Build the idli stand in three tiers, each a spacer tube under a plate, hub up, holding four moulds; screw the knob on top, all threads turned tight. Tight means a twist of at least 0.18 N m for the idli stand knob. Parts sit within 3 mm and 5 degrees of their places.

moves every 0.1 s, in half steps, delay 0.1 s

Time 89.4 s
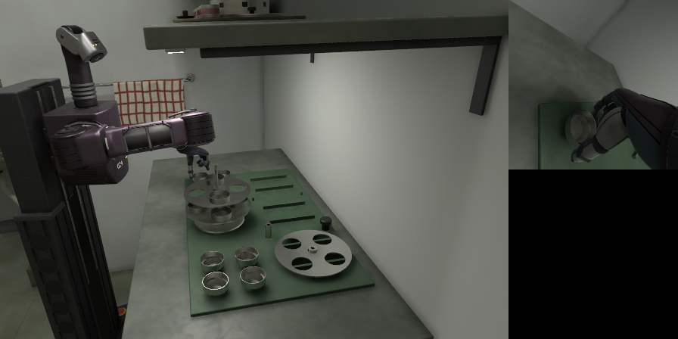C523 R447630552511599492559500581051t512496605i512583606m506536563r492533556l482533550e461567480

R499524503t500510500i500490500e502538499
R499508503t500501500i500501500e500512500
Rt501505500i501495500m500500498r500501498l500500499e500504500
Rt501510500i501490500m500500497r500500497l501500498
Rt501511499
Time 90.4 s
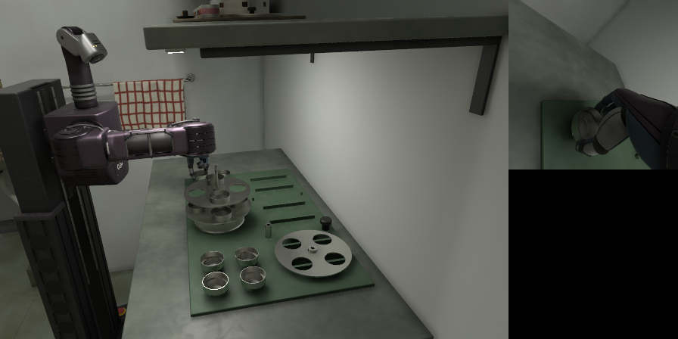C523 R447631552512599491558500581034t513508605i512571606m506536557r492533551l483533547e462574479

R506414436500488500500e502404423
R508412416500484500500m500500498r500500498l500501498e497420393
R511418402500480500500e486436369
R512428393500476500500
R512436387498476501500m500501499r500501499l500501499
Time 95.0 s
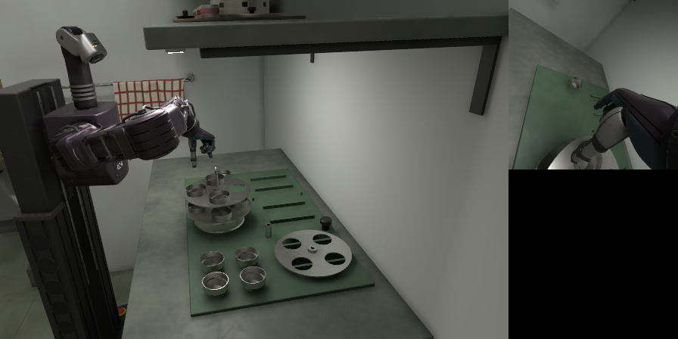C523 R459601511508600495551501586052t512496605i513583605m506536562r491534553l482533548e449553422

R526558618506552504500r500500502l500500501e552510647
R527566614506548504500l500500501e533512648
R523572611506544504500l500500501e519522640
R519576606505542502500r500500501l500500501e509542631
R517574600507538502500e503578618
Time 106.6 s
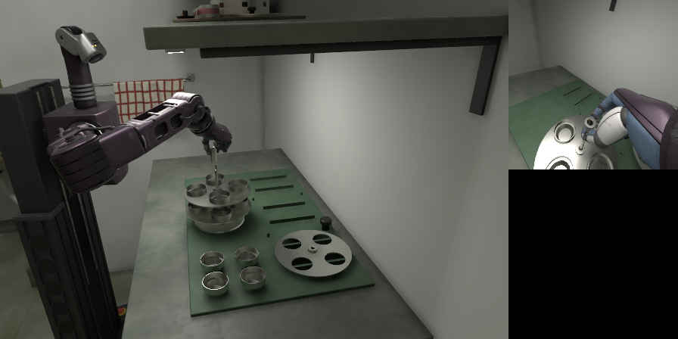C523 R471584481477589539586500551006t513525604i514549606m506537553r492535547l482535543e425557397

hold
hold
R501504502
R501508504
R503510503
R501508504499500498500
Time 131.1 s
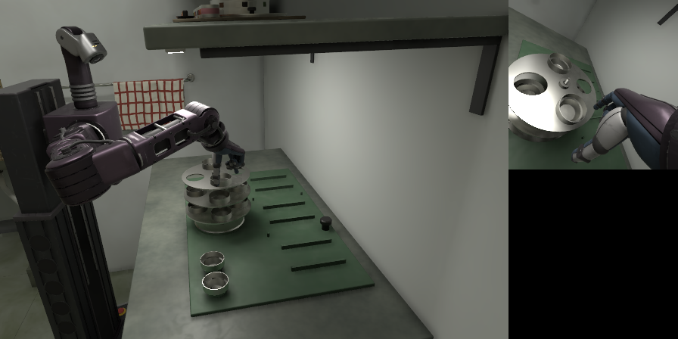C523 R482594456500600501553499585051t512496605i513582606m506536562r492534553l482533550e423562395

R504548394498504501500
R497554397497504499500r500500501
R491560399497504499500
R486566403500504500500
R481570407500504500500
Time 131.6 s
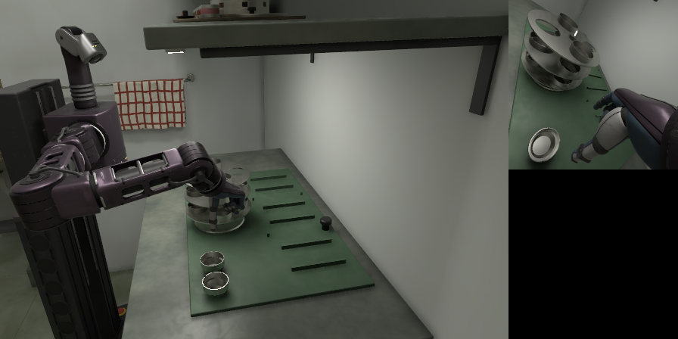C523 R482609427500600500557500582051t512496605i513582606m506536562r492534555l482532550e409570388

R476574417
R477576430498502501500
R483564453498502501500
R491548476
R495526491
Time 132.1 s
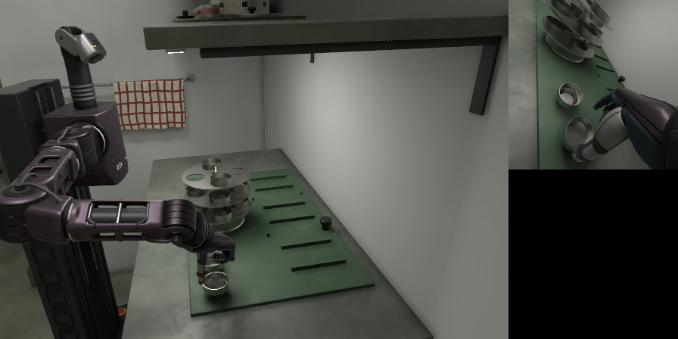C523 R477627408500600500558500581051t512496605i513582606m506536562r492534555l482532550e400574386

hold
hold
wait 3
R501498504
hold
hold
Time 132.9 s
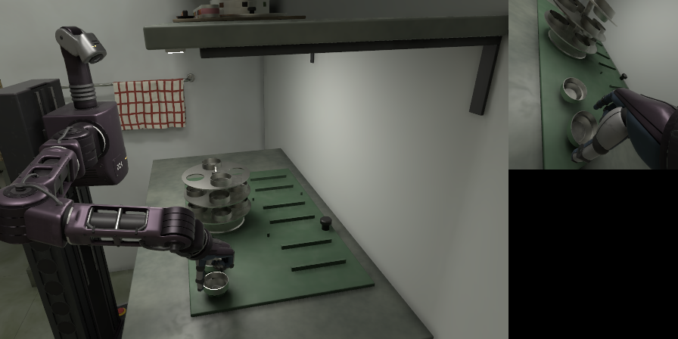C523 R476629408500600500559500581051t512496605i513582606m506536562r492534555l482532550e400575386

hold
R501518502t500512500i499489500
R501534504499502498500
R501526504t500511500i500490500
Rt500501500i501500500
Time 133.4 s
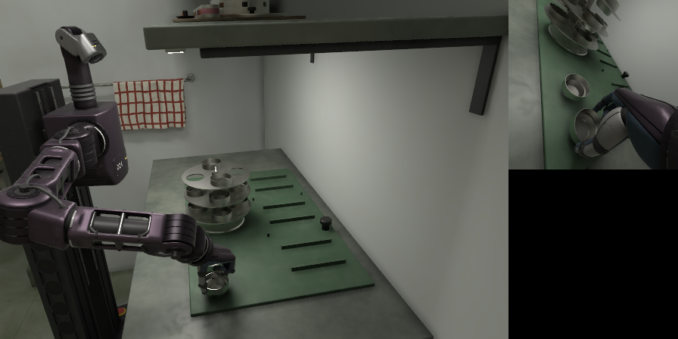C523 R477634408500600500559500581036t512506605i512573606m506536562r492534555l482532550e400575386

R499500503t501505500i501495500m500500498r500500499l500501499
Rt501510500i501490500m500500497r500500497l501500498
Rt501511499
Rt500512499i500488499m500500497l501500498
R499496503m500500497r500500498l501500498
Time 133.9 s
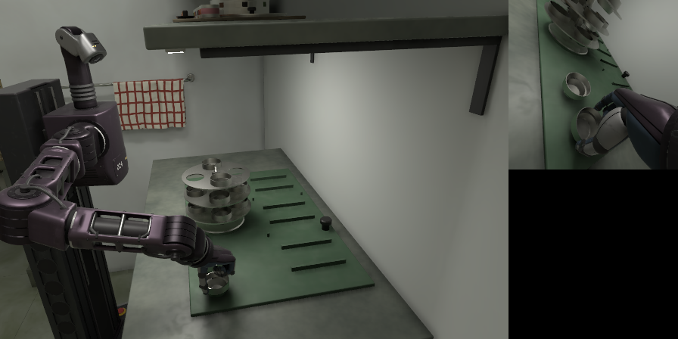C523 R477634408500600499559500581034t513508605i513571606m506536560r492534553l482533548e401576386

R499476503503500501500i501488499r500500498
R498450505m500500497r500500498l500500498
R497420514500498500500r500500498l500500498
R492396526500496500500
R487390545500492500500t501512499m500500498r500500498l500501498
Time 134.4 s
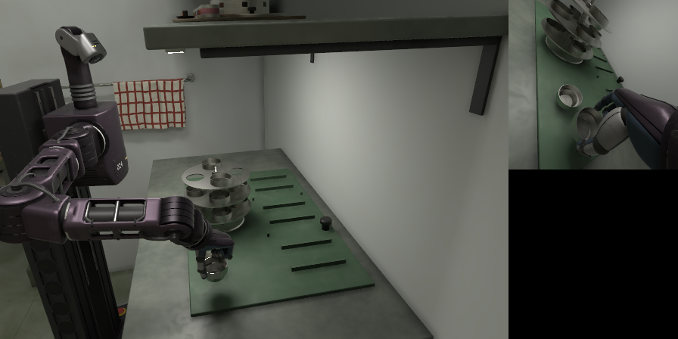C523 R476622410500600500559500581034t512508605i513571606m506536556r492534550l482533545e399574386

R482394562500488500500
R479404578500484500500
R477416589501480502500m500501499r500501499l500501499
R474428599501478502500
R472438604501476502500
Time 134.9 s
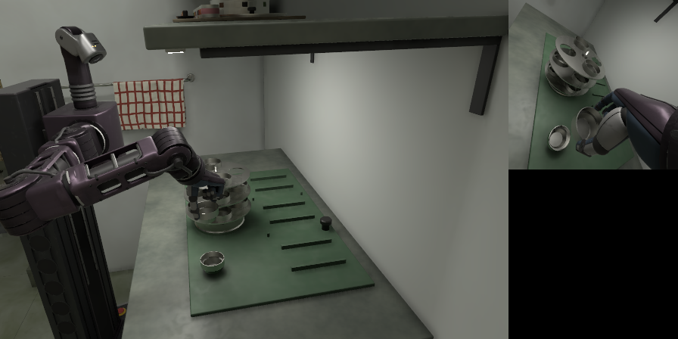C523 R471596428500600500547500588034t512508605i513571606m506537554r492534548l482534543e401571386

R469448609500474500500e543476514
R469456613500474500500r499501499l500501500e549470518
R468468618503472501500
R467482619503472501500
R468502616503476501500
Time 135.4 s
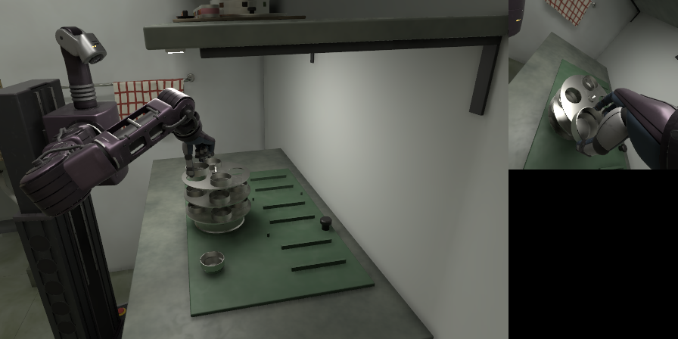C523 R463584458500600500524500597034t512508605i513571606m506537553r491535547l482535543e414565390

R471522606502480499500
R478536574502486499500
R489540540501492502500
R495526517
R498510505
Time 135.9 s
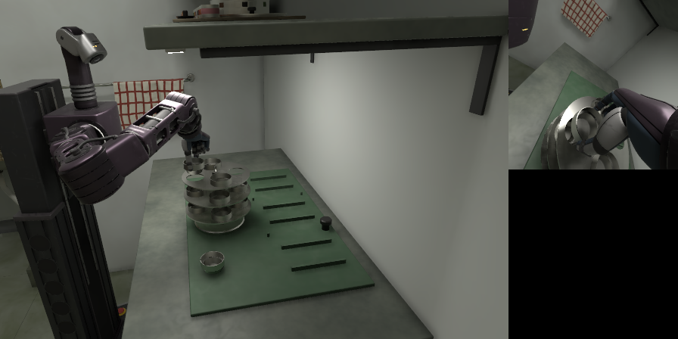C523 R457591477499600500511500599034t512508605i513571606m506537553r491535547l482535543e427563397

R499500503502500499500
hold
R501502502
R503516501
R503528501
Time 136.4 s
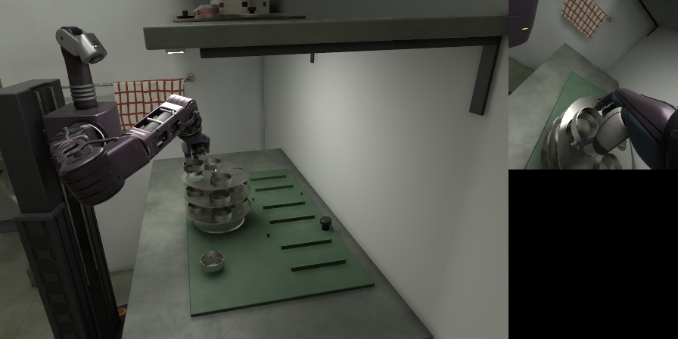C523 R457592477499600501511499599034t512508605i513571606m506537553r491535547l482535543e427564397

R500530500
R499524503499500498500
R499514503
hold
R499500503
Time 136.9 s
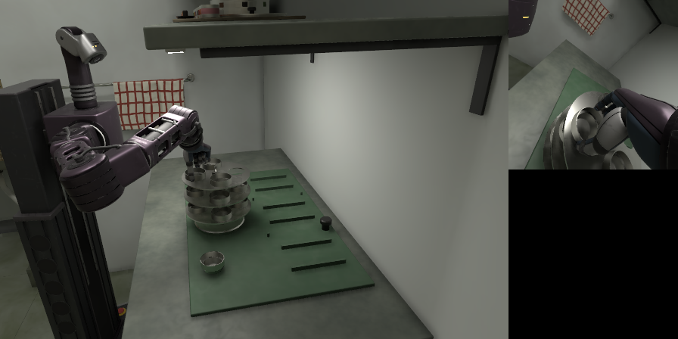C523 R458598477500600501511499599034t512508605i513571606m506537553r491535547l482535543e427566397

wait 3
Rt501506500i500494500
R501498502t501500500i500499500
R501496502t500498500i500502500
R498494501t499496500i500504500
R500484500t499489500i500511500m500499502r500500501l500500501e495486498
R502472493m500500505r500498503l500498504e493482498
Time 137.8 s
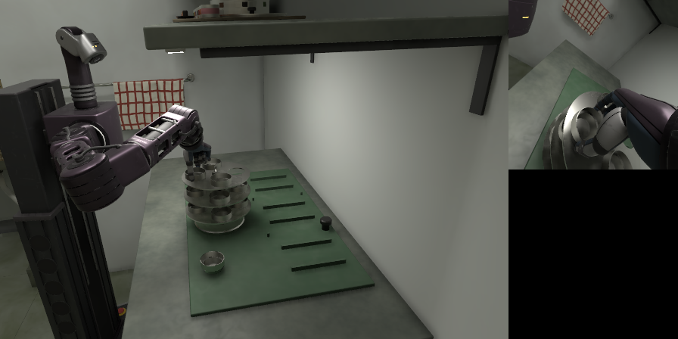C523 R458598477500600501511499599038t513505605i513573606m506537553r491535547l482535543e427566397

R513462472500504500500t500493500m500499506r500499505l500499503
R523460447498508501500i500501500m500500505r500499503l501498505
R532468418498512501500m500500504
R537482402500516500500r500500502
R533510397500520500500m499500502
